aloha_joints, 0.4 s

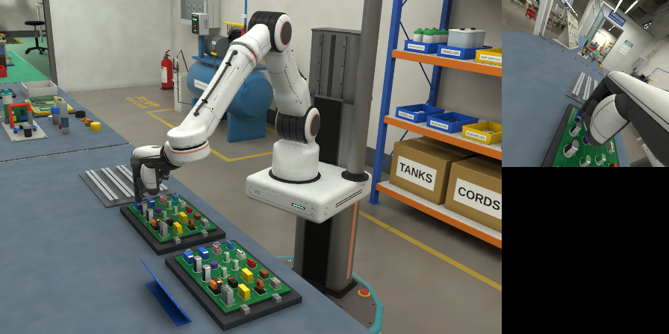R joints -9 29 98 -82 101 108, 591 -125 61, 1 -33 -94, -31 -90 31, 0, tips 30 62 114, 25 67 176, 9 62 105, -14 57 93, -32 55 84. Torso joints 360. Base. Camera 1356 882 605, -72 -60 -35, -64 76 3
[-0.154, 0.503, 1.717, -1.427, 1.767, 1.884, 0.00, 0.030, 0.062, 0.114, 0.025, 0.067, 0.176, 0.009, 0.062, 0.105, -0.014, 0.057, 0.093, -0.032, 0.055, 0.084, 0.360, 0.000, 0.000, 0.000]

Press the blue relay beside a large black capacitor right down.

[-0.155, 0.520, 1.719, -1.421, 1.751, 1.906, 0.00, 0.030, 0.063, 0.114, 0.024, 0.068, 0.177, 0.009, 0.062, 0.105, -0.014, 0.056, 0.094, -0.031, 0.055, 0.085, 0.360, 0.000, 0.000, 0.000]
